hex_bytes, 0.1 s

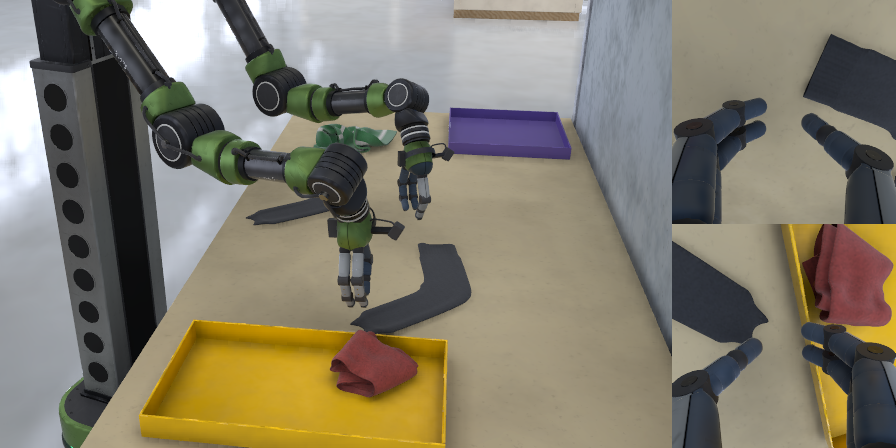R 43 677 1147, 9 98 -18, -29 -14 -95, 36, tips 0 -29 145, 12 24 146, -12 24 146. L 171 689 1531, 0 100 0, 29 0 -96, 32, tips 0 25 146, 12 -24 147, -12 -24 146. Base. Camera 1571, 0 43 90, 100 0 0

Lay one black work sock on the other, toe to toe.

7FD78684785379291AB70800800800800800800800800800858862828800800800BF3800800800800800800800800800800800800
